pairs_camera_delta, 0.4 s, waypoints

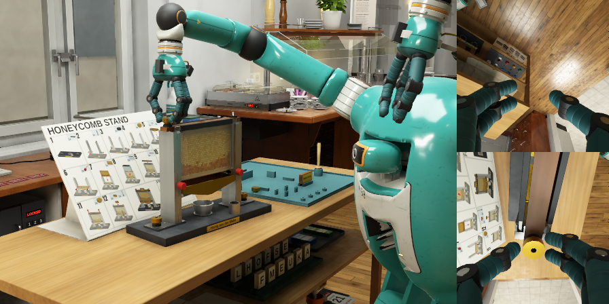R -146 -86 1416, -5 100 6, 84 7 -53, 29, tips 0 -24 146, 12 22 146, -12 22 147. L 267 -66 935, -27 95 17, -3 16 -99, 38, tips 0 28 146, 12 -27 146, -12 -27 147. Base. Camera 480, 0 -98 -19

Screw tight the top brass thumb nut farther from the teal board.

R: position x=-1 y=-1 z=-1 rotation rx=+2.8 ry=-52.7 rz=-3.3 grip=-1 thumb thumb_x=+0 thumb_y=+0 thumb_z=+0 index index_x=+0 index_y=+0 index_z=+0 middle middle_x=+0 middle_y=+0 middle_z=+0 | L: position x=+0 y=+0 z=+0 grip=+1 thumb thumb_x=+0 thumb_y=+0 thumb_z=+0 index index_x=+0 index_y=+0 index_z=+0 middle middle_x=+0 middle_y=+0 middle_z=+0 | base forward=+0 left=+0 turn_left=+0.0
